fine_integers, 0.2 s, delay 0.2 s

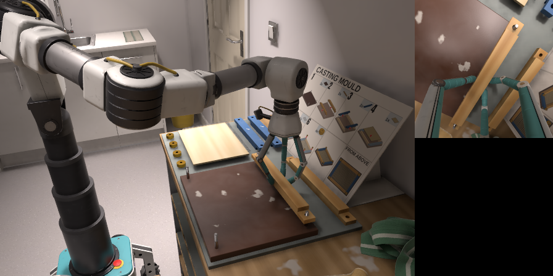R 605 -403 918, 0 1 -100, 100 1 0, 31, tips 0 -28 199, 16 11 199, -15 11 199. Base. Camera 236 -1099 1459, 21 86 -47, 96 -27 -6
60534,-40280,91767,-22068,-22252,-138,3083,0,-2759,19930,1606,1121,19863,-1478,1073,19877,0,0,0

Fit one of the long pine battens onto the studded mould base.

60534,-40307,91216,-22009,-22273,-203,1564,0,-1831,19686,1497,638,19787,-1226,328,19729,-1,-10,0
